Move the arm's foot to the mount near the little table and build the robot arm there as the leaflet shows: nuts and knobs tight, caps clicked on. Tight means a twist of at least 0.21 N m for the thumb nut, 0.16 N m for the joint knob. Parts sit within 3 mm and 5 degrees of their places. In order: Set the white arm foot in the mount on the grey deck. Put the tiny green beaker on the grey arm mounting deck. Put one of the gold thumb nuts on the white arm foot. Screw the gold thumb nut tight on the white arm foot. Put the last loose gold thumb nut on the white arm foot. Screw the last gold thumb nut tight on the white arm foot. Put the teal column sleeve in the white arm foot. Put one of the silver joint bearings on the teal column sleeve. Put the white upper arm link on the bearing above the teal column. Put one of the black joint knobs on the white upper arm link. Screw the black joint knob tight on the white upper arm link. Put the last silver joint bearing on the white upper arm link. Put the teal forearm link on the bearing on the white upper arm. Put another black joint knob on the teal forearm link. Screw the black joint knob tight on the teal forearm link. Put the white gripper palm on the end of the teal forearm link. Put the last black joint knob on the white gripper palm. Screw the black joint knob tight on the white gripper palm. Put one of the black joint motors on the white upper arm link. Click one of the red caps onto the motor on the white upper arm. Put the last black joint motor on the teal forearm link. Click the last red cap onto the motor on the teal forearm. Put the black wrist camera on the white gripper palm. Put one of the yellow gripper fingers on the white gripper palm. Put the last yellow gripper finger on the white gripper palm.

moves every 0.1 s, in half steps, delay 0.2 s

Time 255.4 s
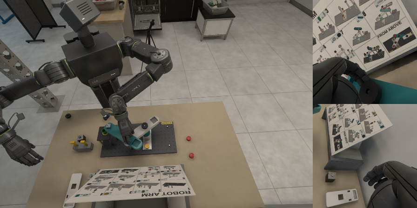C555 R365655295500600500574500433068t513499604i517579605m503580605r489580602l477578591e297637358 L456675322500600500462500593039t510485604i520434605m506434605r492466556l482467550e504613393

Lt502504500
hold
hold
hold
L500498504m499501499
hold
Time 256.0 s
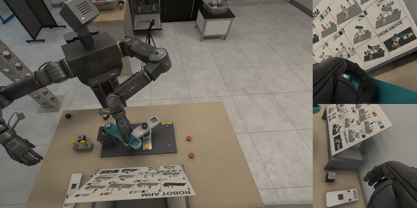C555 R365654295500600500574500433068t513499604i517579605m503580605r489580602l477578591e297637358 L455675323500600499459501591043t513488604i520433605m506433606r492466556l482467550e502611392

hold
L500500504t500494500m501500500
L499498506t500489500m501500500
Lt500494500i500503500m500503500r500500499
L500498504t501489498i499508499m500507499r500500498l501500498
Lt502483495i499513498m499512497r500500497
Lt502481494i499512498m500511497
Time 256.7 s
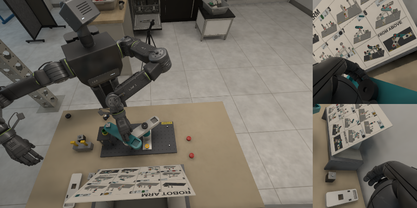C555 R365654295500600500574500433068t513499604i517579605m503580605r489580602l477578591e297637358 L455675323500600499459501591035t513480604i520433605m505433605r492466555l482467550e502611392

Lt502479493i499515497m500514496r500500498l500500498
Lr500500498
L501498503500506500500t502479493r500500498l500500498
L500498504500516500500m500513497r500500498l501499498
L500498504500526500500r500500498
L500498504500532500500
L501498503500534500500r500500498l500500498
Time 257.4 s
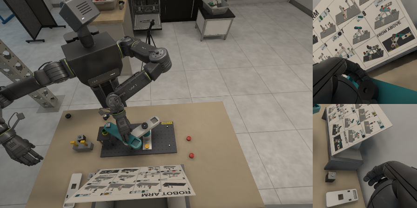C555 R365654295500600500574500433068t513499604i517579605m503580605r489580602l477578591e297637358 L455675323500600500462500593030t513479604i521436605m505436605r492466551l482467546e503612392

L501498503500534500500
L501498503500534500500
L500498504500534500500
L500498504499534502500r500499499l500499499e513498514
L498498504499534502500
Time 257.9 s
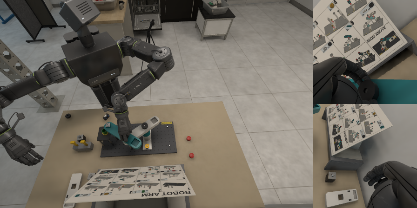C555 R365654295500600500574500433068t513499604i517579605m503580605r489580602l477578591e297637358 L455675323500600500485500599030t513479604i521437605m505436605r492466548l482466544e507613396

L499498502499534502500
L499498502500534500500
L499498502500534500500r499499500
L498498504500534500500
L498498504499534502500
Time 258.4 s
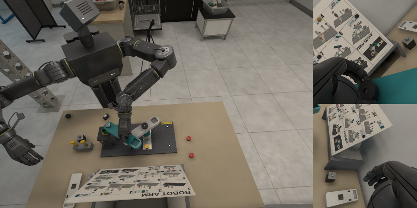C555 R365654295500600500574500433068t513499604i517579605m503580605r489580602l477578591e297637358 L455675323500600500510500599030t513480604i521437605m505437605r492466547l482465543e510613399

L498498504499534502500
L499498502499534502500
L499498502500534500500t503477492i498512498r500499499
L498498504500534500500
L498498504500534500500
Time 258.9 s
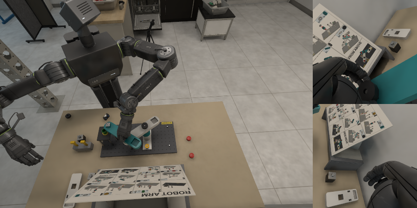C555 R365654295500600500574500433068t513499604i517579605m503580605r489580602l477578591e297637358 L455675323500600500534500594030t512480604i521438605m505437605r491465548l482465543e512614400

L498498504500534500500
L499498502500534500500
L498498504499534502500e501518498
L498498504499534502500
L498498504500530500500t498476492m501509497
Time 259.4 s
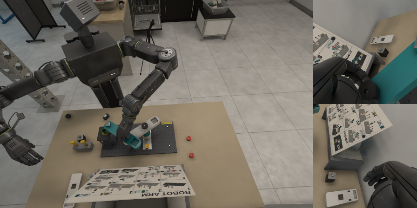C555 R365654295500600500574500433068t513499604i517579605m503580605r489580602l477578591e297637358 L455675323500600500556500583030t515481604i520438605m505438605r491464547l482465543e512617401

hold
Lt496476492
hold
hold
Lt495476492
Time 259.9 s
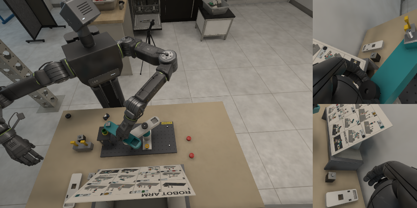C555 R365654295500600500574500433068t513499604i517579605m503580605r489580602l477578591e297637358 L455675323500600500570500572030t517481604i520438605m505439605r491464547l482465543e512620400

R503502504t500498500i500502500m500502500r500502500l499504498 Lt495482495i499508498m501507498
R518520500500492500500t500497500i500503500r500503500l499505498 Lt498494499i500503500m500502500
R538542497500484500500m500502500 L498496504t500501500i500499500m500499500
R555568491500476500500 L498494504t500501500m500499500
R564584486500470500500 L500490504t500501500i500498500m500498500
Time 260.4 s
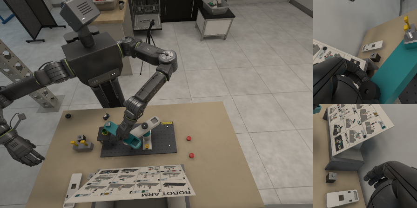C555 R367656295500600500575500434072t513497604i517582605m503581605r489582602l477581590e297637358 L455675323500600500570500572031t516482604i520438606m504438605r491464547l482465543e512620400

R566598478498466499500 L503478506t500501500i500497500m500498500
R562606472498462499500 L510464512500496500500t500506500i500494500m500495500r500501501l500500501
R553614465498460499500 L528456528500490500500t498509500i500493500m501492500l501502502
R542616459498458499500 L549454549500484500500t497507500i500495500m501494500r500501505l500501504
R530616452498460499500 L572458570500476500500m501497500r500501504l500501503e551466584
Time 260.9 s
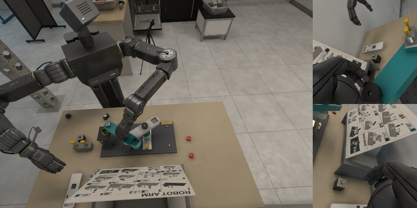C555 R380675290499600501589501454074t513496604i517582605m503582605r489583602l476583588e302630349 L455671324500600500569500572041t516487605i520433605m504433605r491465547l482465543e513619401

R517616446498460499500e575498422 L589464584500470500500t498501500e556468604
R503612438498462499500e580518427 L598470593500466500500r500502503l500501504e553474617
R494608435496462498500e582536435 L600474596502466501500r500501503
R485598438496466498500 L600476598502464501500r500500502
R481584442496470498500 L601480599503464499500r500500501
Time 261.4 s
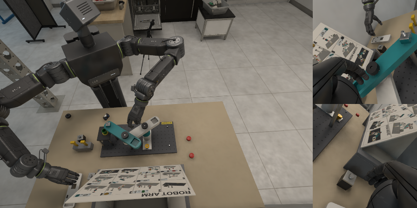C555 R384702277499600502599501485074t513496604i517582605m503582605r489583602l476583588e319628331 L473662341500600499552501585050t513492605i520429605m506429605r492467553l482468549e525612425

R481568451498476499500 L603482600503464499500r500499501
R482552461498480499500e558558476 L603484600503464499500e515516635
R488532476 L603486600502464501500e504520633
L603486600502464501500
R496506498 L603488600503464499500
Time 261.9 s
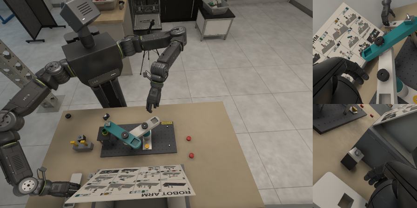C555 R381716267500600501600500502074t513496604i517582605m503582605r489583602l476583588e331637325 L493659360500600499530501595050t513492605i520429605m506429605r492466555l482468550e529614448

L603488600503464499500
L603490600503464499500
L603490600503464499500
L603490600503464499500
L604492598501464498500
